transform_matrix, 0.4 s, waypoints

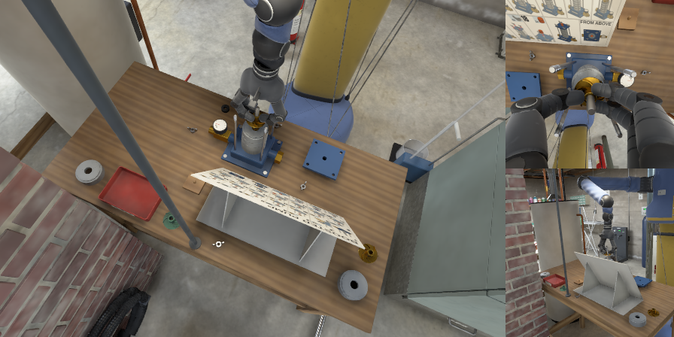R 717 -264 204, 4 -4 -100, -18 -98 3, 8, tips 0 -19 159, 15 11 160, -15 12 160. Base. Camera 1193 -204 900, -42 -4 -91, -23 97 6
matrix: 0.983 -0.178 0.038 0.717 -0.176 -0.984 -0.036 -0.264 0.044 0.029 -0.999 0.204; gripper: 0.008; thumb: 0.000 -0.019 0.159; index: 0.015 0.011 0.160; middle: -0.015 0.012 0.160
base: 0.000 0.000 0.000

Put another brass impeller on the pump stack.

matrix: 0.983 -0.179 0.043 0.717 -0.178 -0.984 -0.031 -0.264 0.048 0.023 -0.999 0.165; gripper: 0.000; thumb: 0.000 -0.014 0.157; index: 0.015 0.008 0.158; middle: -0.015 0.007 0.157
